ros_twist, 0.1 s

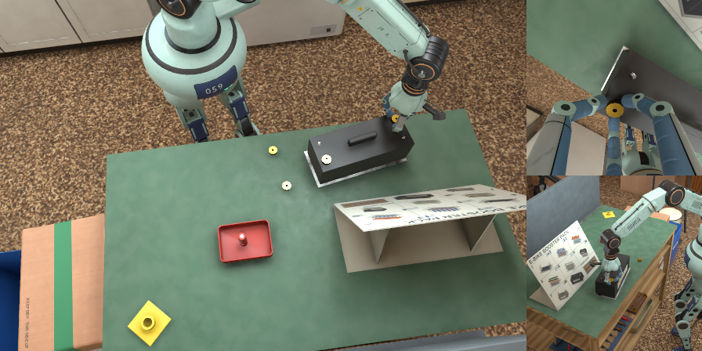R 523 346 120, 0 1 -100, -27 -96 -1, 27, tips 0 -21 146, 18 11 147, -19 11 146. Base. Camera 850 -241 1097, -35 18 -92, 51 86 -3

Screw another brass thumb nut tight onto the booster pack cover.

twist: {linear: {x: -0.006, y: 0.000, z: 0.008}, angular: {x: 0.00, y: 0.00, z: 2.24}}
gripper: {position: 0.030}
thumb: {thumb_x: 0.000, thumb_y: 0.000, thumb_z: 0.000}
index: {index_x: 0.014, index_y: 0.008, index_z: 0.001}
middle: {middle_x: 0.000, middle_y: 0.000, middle_z: 0.000}
cmd_vel: {linear: {x: 0.000, y: 0.000}, angular: {z: 0.00}}
